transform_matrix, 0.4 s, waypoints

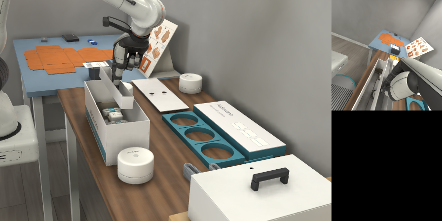R 462 10 204, -23 1 -97, 15 99 -3, 0, tips 21 57 177, 23 75 178, 9 64 89, -15 60 80, -31 60 72. Base. Camera 119 -1203 655, 37 84 -41, 92 -38 5
matrix: -0.963 0.147 -0.228 0.462 0.149 0.989 0.006 0.010 0.226 -0.029 -0.974 0.204; gripper: 0.000; thumb: 0.021 0.057 0.177; index: 0.023 0.075 0.178; middle: 0.009 0.064 0.089; ring: -0.015 0.060 0.080; little: -0.031 0.060 0.072
base: 0.000 0.000 0.000

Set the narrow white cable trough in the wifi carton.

matrix: -0.954 0.154 -0.258 0.441 0.159 0.987 0.001 0.005 0.255 -0.040 -0.966 0.204; thumb: 0.023 0.071 0.172; index: 0.025 0.060 0.173
